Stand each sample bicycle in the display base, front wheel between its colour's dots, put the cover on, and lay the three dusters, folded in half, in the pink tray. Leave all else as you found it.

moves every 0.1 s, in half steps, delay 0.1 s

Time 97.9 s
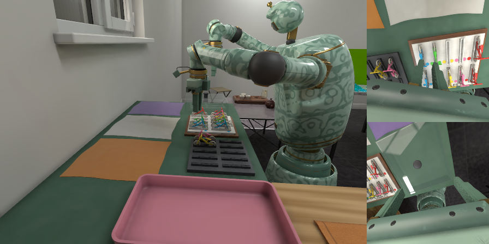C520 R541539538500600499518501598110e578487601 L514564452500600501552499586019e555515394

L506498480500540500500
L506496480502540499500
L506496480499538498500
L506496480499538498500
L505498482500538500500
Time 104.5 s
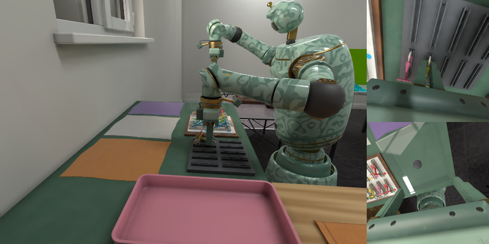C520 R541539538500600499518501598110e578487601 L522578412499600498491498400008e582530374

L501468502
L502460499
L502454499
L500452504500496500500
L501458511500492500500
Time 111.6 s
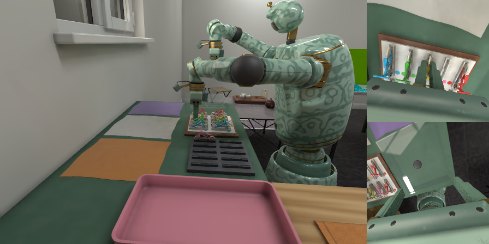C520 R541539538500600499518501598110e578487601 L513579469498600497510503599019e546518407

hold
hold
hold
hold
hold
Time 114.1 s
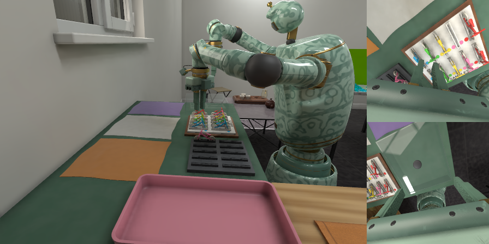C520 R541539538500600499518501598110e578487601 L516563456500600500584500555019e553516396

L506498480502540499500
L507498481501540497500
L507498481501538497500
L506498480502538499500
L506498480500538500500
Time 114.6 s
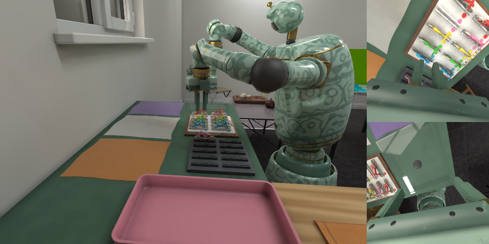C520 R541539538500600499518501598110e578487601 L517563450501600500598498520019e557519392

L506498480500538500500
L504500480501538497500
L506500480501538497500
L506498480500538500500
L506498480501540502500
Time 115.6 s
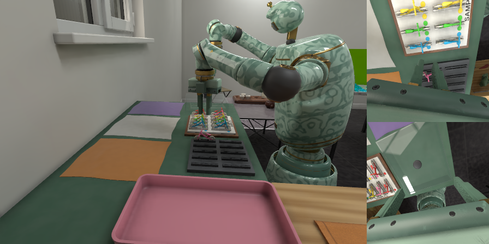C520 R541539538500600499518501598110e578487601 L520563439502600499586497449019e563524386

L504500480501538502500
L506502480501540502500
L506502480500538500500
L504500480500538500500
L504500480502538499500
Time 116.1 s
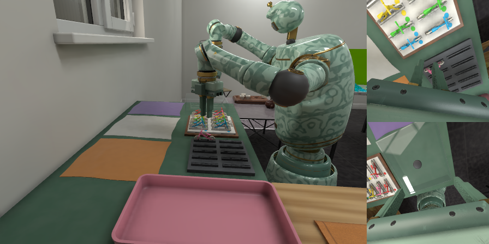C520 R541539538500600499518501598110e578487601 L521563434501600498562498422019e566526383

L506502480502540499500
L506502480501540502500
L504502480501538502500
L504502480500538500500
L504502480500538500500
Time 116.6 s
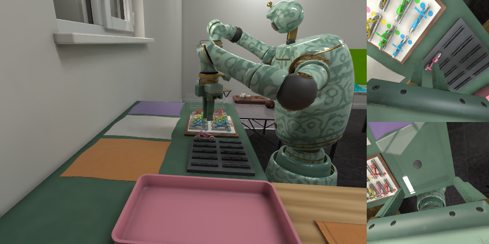C520 R541539538500600499518501598110e578487601 L522564428501600498530498405019e570527380

L504500480501538502500
L504502480501538502500
L505506482500538500500
L504512485500532500500
L503516488500522500500
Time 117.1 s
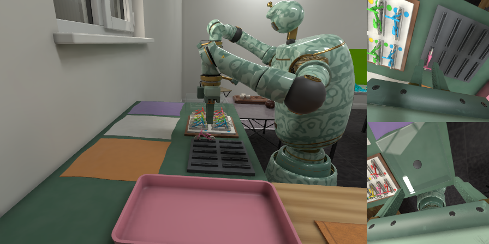C520 R541539538500600499518501598110e578487601 L523566423500600498496498400019e574529378

L503520492
L501520497501502502500
L502512499
L502504499500500500500
hold
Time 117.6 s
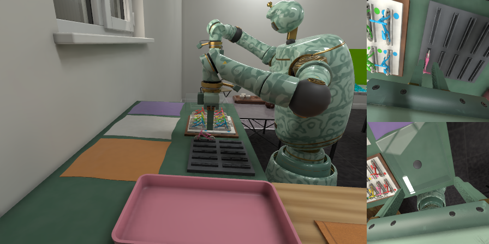C520 R541539538500600499518501598110e578487601 L523570422500600498491498400019e576530377

L501498502
L501498502
L501506502
L501516502
L501524502
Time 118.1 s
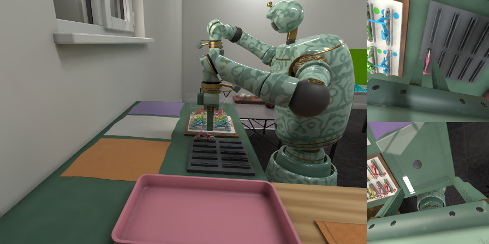C520 R541539538500600499518501598110e578487601 L523571422500600498491498400019e576531377

L501528502
L500528500
L500528500
L502524499
L503518501
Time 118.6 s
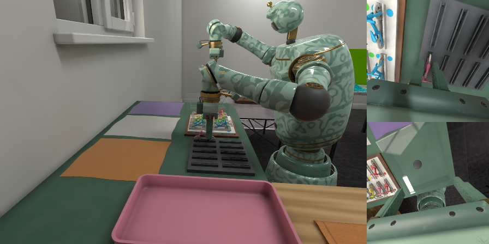C520 R541539538500600499518501598110e578487601 L523579422500600498491498400019e576533377

L503510501
L500502500
hold
hold
L502498499500500500497
hold
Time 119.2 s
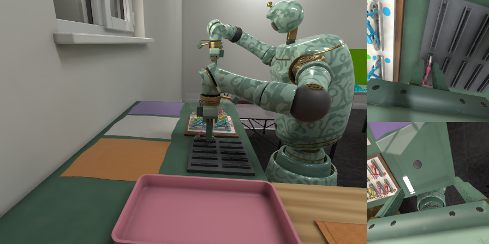C520 R541539538500600499518501598110e578487601 L523580422500600498491498400018e576534377

L501498502500500500497
L501498502500500500497
L502500499500500500497
L502500499501500502497
L500498500501500502497
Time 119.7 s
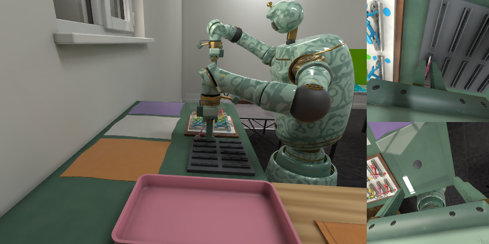C520 R541539538500600499518501598110e578487601 L523580422499600498491498400010e577534377

hold
L500498500500500500497
hold
L503500501
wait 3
L500490500
L500480500
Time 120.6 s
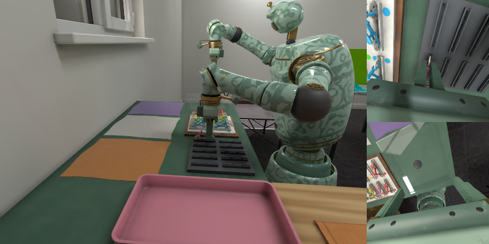C520 R541539538500600499518501598110e578487601 L523580422499600498491498400008e577533377

L500472500
L502468499
L502462499
L501454502
L500452504497498499500
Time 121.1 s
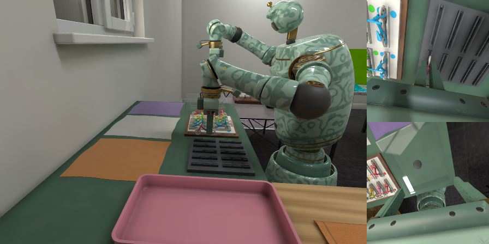C520 R541539538500600499518501598110e578487601 L523572422499600498491498400008e576531377

L500458509497492499500
L500472513500480500500
L500486518503468501500
L499494521503462501500
L498496523502460499500
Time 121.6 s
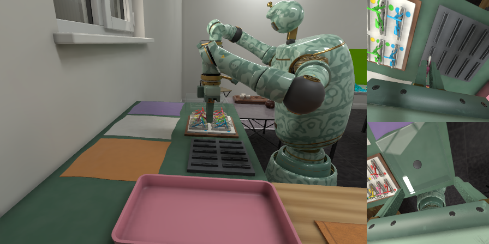C520 R541539538500600499518501598110e578487601 L522564426499600499509499400008e572528379

L497498526502462499500
L497496526501462502500
L498496523501462502500
L499496525503462501500
L499496525502462499500
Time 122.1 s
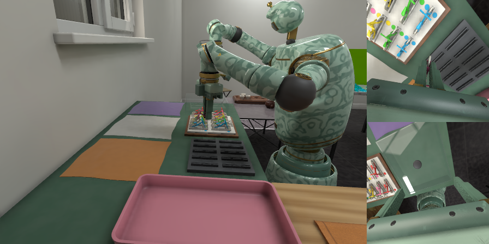C520 R541539538500600499518501598110e578487601 L521564433498600500544501410008e568527382

L497496526502460499500
L497496526503460501500
L498496523503462501500
L498498523503462501500
L497498526501462502500
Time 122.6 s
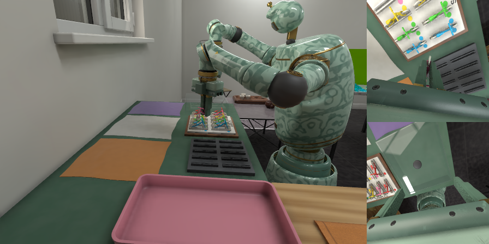C520 R541539538500600499518501598110e578487601 L520563439498600502574503432008e564526385

L499498525500462500500
L499496525502462499500
L498496523503462501500
L496498524501462502500
L497498526503460501500
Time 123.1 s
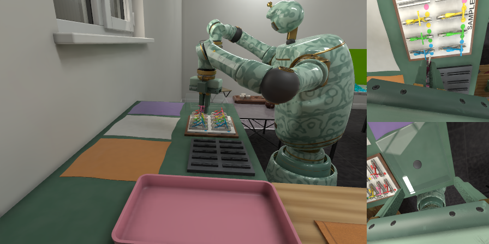C520 R541539538500600499518501598110e578487601 L519563446496600503593505463008e560524388

L498498523503460501500
L498498523501462502500
L498498523500462500500
L498498523500462500500
L498500523500462500500
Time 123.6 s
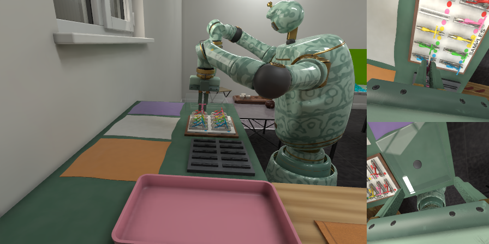C520 R541539538500600499518501598110e578487601 L518562453494600502600506499008e556521392

L498498523500462500500
L498500523500462500500
L498500523500462500500
L498500523500460500500
L498498523498460501500
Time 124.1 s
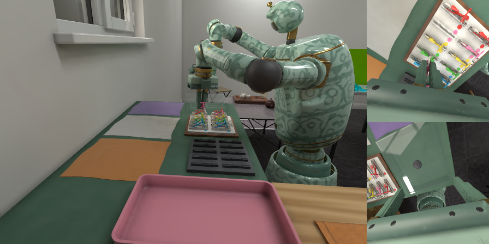C520 R541539538500600499518501598110e578487601 L517563459494600500594505535008e552518397

L498500523498462501500
L498500523500462500500
L498500523500462500500
L498500523500460500500
L498500523500460500500
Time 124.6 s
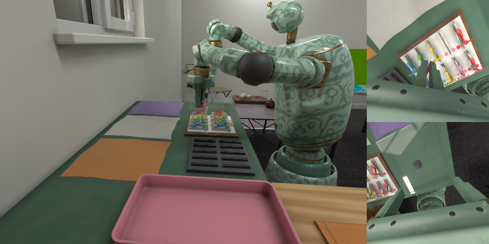C520 R541539538500600499518501598110e578487601 L515563466495600498575506566008e548514404

L498500523500462500500e488494521
L498500523500462500500
L500502522498462501500
L500500522498462501500
L498500523501460502500
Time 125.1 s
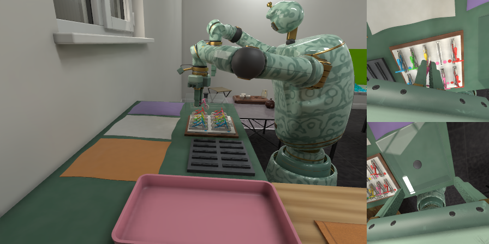C520 R541539538500600499518501598110e578487601 L515564472496600495546506589008e545511410

L498502523501460502500
L499504521500462500500
L500506518500464500500
L500518513500476500500
L499530512500490500500
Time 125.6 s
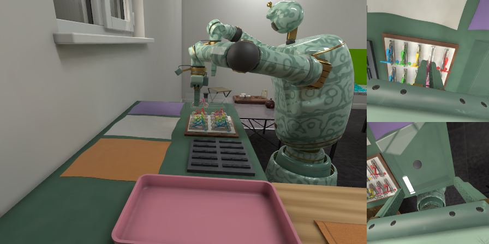C520 R541539538500600499518501598110e578487601 L514565478498600494512506599008e543509416

L501538506
L501536502
L502530499
L502522499
L502514499
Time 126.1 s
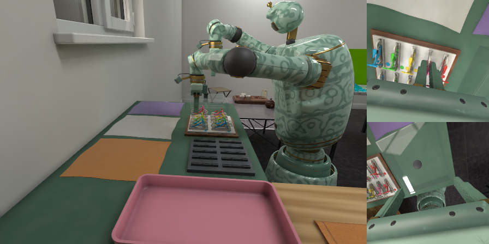C520 R541539538500600499518501598110e578487601 L514575479498600494510506599008e542514416

hold
hold
hold
L500500500501498502500
L500504500
L500506500
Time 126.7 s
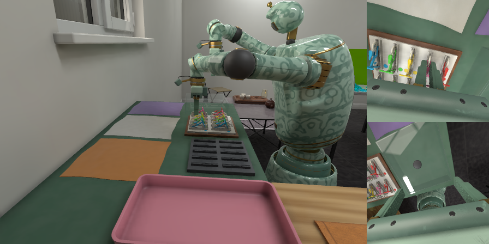C520 R541539538500600499518501598110e578487601 L514576479497600495509506599008e542515416

L500508500
L502508499
L502506499
L502506499
L500508500
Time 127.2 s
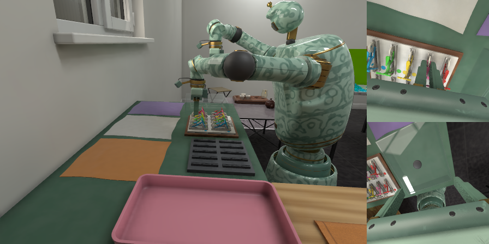C520 R541539539500600499518501598110e578487601 L514578479497600495509506599008e542516416

hold
hold
L502498499500500500511
hold
hold
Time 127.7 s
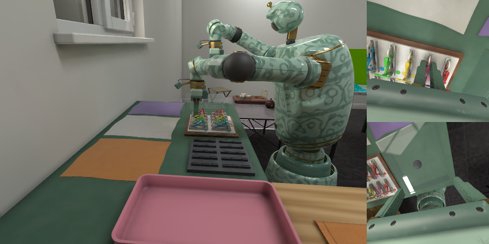C520 R541539538500600499518501598110e578487601 L514579479498600495510506599019e542516416

hold
hold
hold
hold
hold
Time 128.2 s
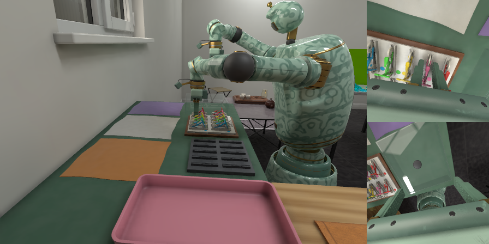C520 R541539538500600499518501598110e578487601 L514579479498600495510506599019e542516416

R500500500 L501490502
R499502498500500500496 L503478501
R499506498500498500500 L502466499
R499506498500498500495 L501458497
R497506499 L500454500
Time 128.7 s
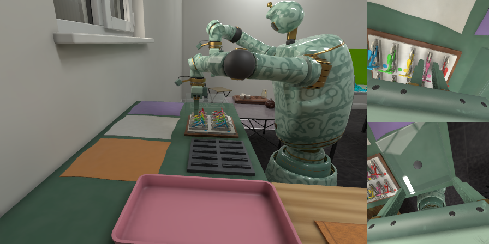C520 R541540538500600499517501599103e577488601 L514574479497600495510506599019e542512416

R495508498500498500496 L502450499
R495510498 L503444496
R494512496501496502495 L502440490500500500503
R494512496 L504446471
R494514496500496500494 L507456450502500499503
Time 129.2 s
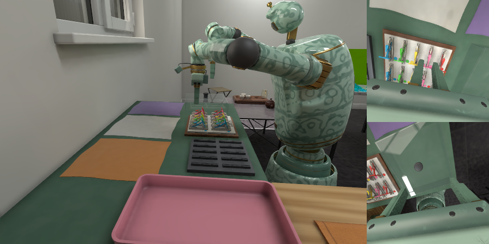C520 R539543538500600500515500599094e576490600 L514559478497600495510505599022e545504414

R493516494 L510468431
R493518494500496500493 L511476420501500497503
R491518495500496500500 L512480417501500497500
R491518495500496500494 L512480417e540514439
R491520495500496500500 L511480415502500499500e541516443
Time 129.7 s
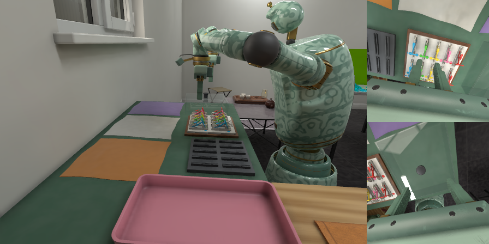C520 R536547536500600500511500599076e573492598 L516552458498600496510504599026e555504397

R490520494501496502494 L511482415502500499505
R491518495501496502500 L511482415
R491516495500496500496 L511482415501498497500
R492514497500496500500 L511482415
R494514496500496500496 L509480416502500499505
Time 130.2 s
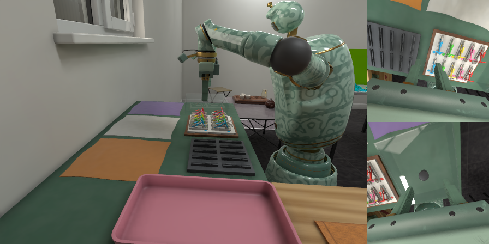C520 R533553535500600500508500600065e571495596 L519547435499600498509502600031e569508383

R494512496 L511480415
R495512498500498500497 L509482416
R495510498 L510484422501500497500
R496508497500498500500 L508484432501500497503
R497506499 L507486444500500500500
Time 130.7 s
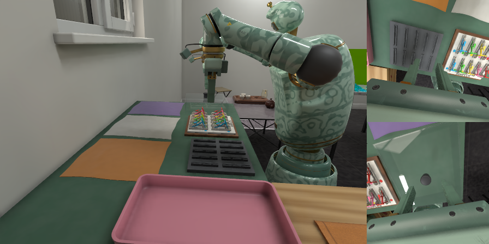C520 R532556534500600500505500600058e570497595 L522542413500600500509500600039e580512376

R497506499501498502497 L505488455
L505492469500500500500
R499502498500498500500 L504496480
L502496490
hold
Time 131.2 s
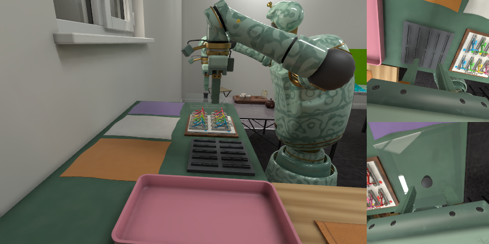C520 R531557534500600500504500600055e569498595 L523540403500600500509500600039e583513374

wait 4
R503498501
hold
hold
hold
R502508499500500500494
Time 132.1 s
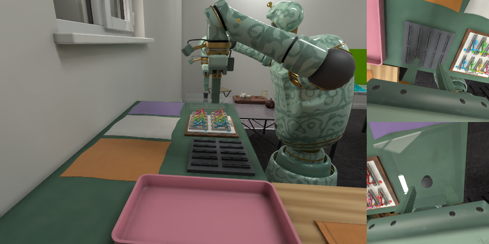C520 R531557534500600500504500600055e569497595 L523540403500600500509500600039e583513374

R502518499500500500489
R502526499
R502528499500500500497
R504528498
R502528499
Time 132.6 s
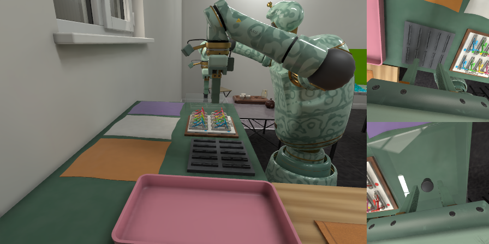C520 R531564533500600500504500600041e568501595 L523540403500600500509500600039e583513374

R500526500
R500520500
R502510499
hold
hold
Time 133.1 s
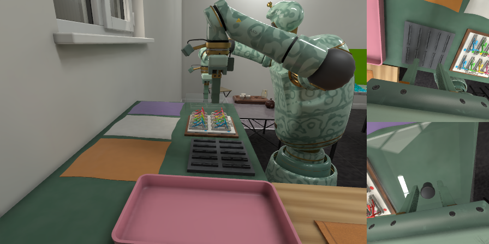C520 R531568533500600500504500600041e567504595 L523540403500600500509500600039e583513374

R503500501500500500494
hold
R501500502500500500494
hold
R500500500500500500494
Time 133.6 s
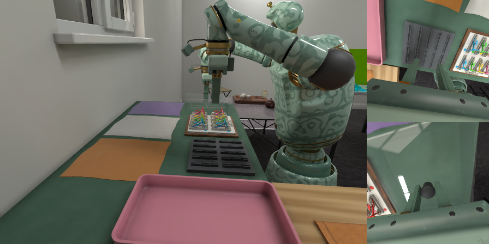C520 R531568533500600500504500600030e567504595 L523540403500600500509500600039e583513374

hold
hold
R500498500500500500494
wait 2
R502490499
R502480499
R502472499
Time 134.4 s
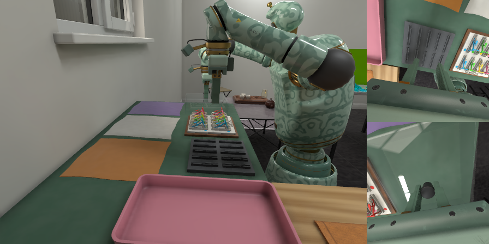C520 R531567533500600500504500600027e568503595 L523540403500600500509500600039e583513374

R502470499501502502500
R501468502501514502500
R501470502500528500500
R500474500500534500500
R502474499500534500500
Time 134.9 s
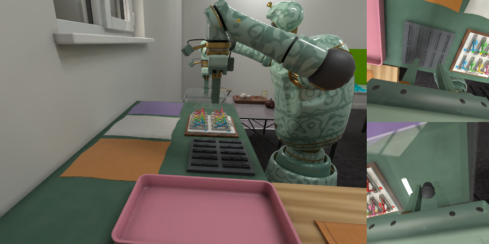C520 R531560534500600500521500598027e569499595 L523540403500600500509500600039e583513374

R502474499500534500500
R502474499500534500500
R502476499500534500500
R502474499501534502500
R502474499501534502500
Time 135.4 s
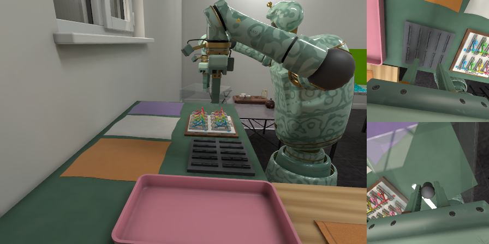C520 R531554533500600500552500586027e570497594 L523540403500600500509500600039e583513374

R502476499498534501500
R503480496498534501500
R504482494500536500500
R505482491500536500500
R507484486500534500500
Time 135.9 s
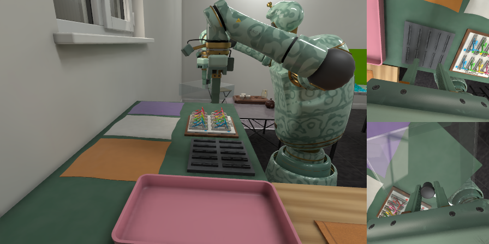C520 R532549532500600500578500563027e570495594 L523540403500600500509500600039e583513374

R508488483500534500500
R508490480500534500500
R509494478501534502500
R510496473501534502500
R511496473500534500500
